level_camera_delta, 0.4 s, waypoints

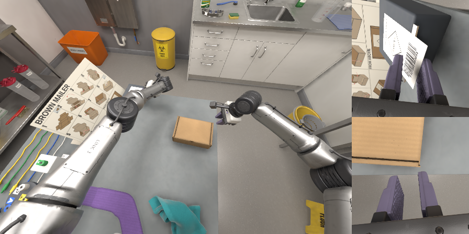R 223 543 288, -30 95 7, -2 -8 100, 24. L -199 605 521, -80 57 17, 56 82 -12, 23. Base. Camera 693, 0 87 49, 100 0 0

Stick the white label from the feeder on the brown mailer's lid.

R500500500500500500500 L500500500500500500477 B500500500
